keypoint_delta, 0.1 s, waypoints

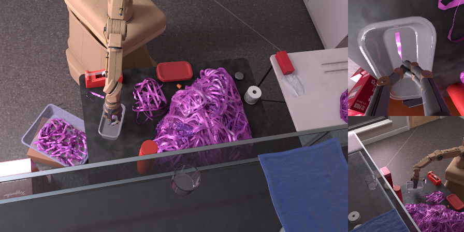R -59 1402 633, 0 99 -14, 97 -3 -24, 0, tips 0 -4 124, 10 2 125, -10 4 124. Camera 1445, 13 89 43, 99 -14 0

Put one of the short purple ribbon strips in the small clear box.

R500496500500500500500500500t500505497i500495498m500497498
